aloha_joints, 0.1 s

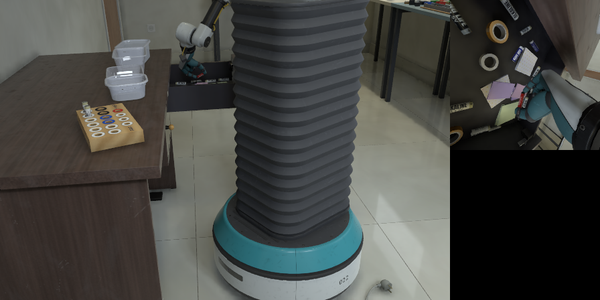R joints -50 50 94 19 -66 67, -7 -566 659, -69 5 -72, 38 -82 -43, 27, tips 15 16 124, 15 70 125, 6 44 66, -10 42 59, -21 41 53. Torso joints 343. Base. Camera 977 961 1141, -53 -73 -42, -80 60 -3
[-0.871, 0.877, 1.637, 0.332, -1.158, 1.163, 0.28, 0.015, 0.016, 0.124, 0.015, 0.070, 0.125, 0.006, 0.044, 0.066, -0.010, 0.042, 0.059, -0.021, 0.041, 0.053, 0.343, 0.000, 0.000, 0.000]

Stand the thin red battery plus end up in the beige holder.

[-0.844, 0.914, 1.676, 0.488, -1.233, 0.708, 0.12, 0.016, 0.022, 0.123, 0.015, 0.064, 0.124, 0.006, 0.044, 0.066, -0.010, 0.042, 0.059, -0.022, 0.041, 0.053, 0.343, 0.000, 0.000, 0.000]
